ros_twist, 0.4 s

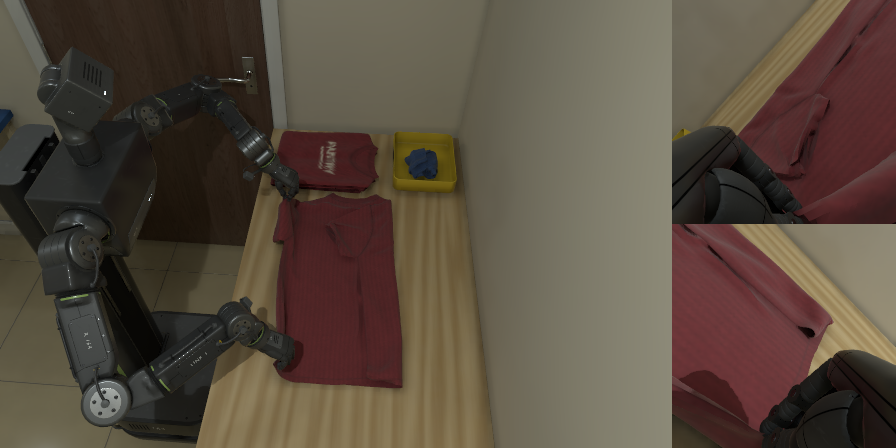R 489 -242 76, -7 0 -100, 100 3 -7, 0, tips 13 35 105, 20 43 106, 3 43 106, -10 39 102, -23 40 92. L 443 241 131, -2 1 -100, -99 14 2, 0, tips 10 -32 105, 14 -43 105, 1 -40 107, -11 -38 102, -23 -40 92. Base. Camera 663 -822 1265, -5 65 -76, 100 8 1

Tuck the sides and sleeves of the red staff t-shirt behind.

right_twist: {linear: {x: 0.055, y: 0.001, z: 0.010}, angular: {x: -0.01, y: 0.12, z: 0.00}}
right_gripper: {position: 0.000}
right_thumb: {thumb_x: 0.000, thumb_y: 0.000, thumb_z: 0.000}
right_index: {index_x: 0.000, index_y: 0.000, index_z: 0.000}
right_middle: {middle_x: 0.000, middle_y: 0.000, middle_z: 0.000}
right_ring: {ring_x: 0.000, ring_y: 0.000, ring_z: 0.000}
right_little: {little_x: 0.000, little_y: 0.000, little_z: 0.000}
left_twist: {linear: {x: 0.102, y: 0.002, z: 0.017}, angular: {x: 0.01, y: 0.11, z: 0.02}}
left_gripper: {position: 0.000}
left_thumb: {thumb_x: 0.000, thumb_y: 0.000, thumb_z: 0.000}
left_index: {index_x: 0.000, index_y: 0.000, index_z: 0.000}
left_middle: {middle_x: 0.000, middle_y: 0.000, middle_z: 0.000}
left_ring: {ring_x: 0.000, ring_y: 0.000, ring_z: 0.000}
left_little: {little_x: 0.000, little_y: 0.000, little_z: 0.000}
cmd_vel: {linear: {x: 0.000, y: 0.000}, angular: {z: 0.000}}
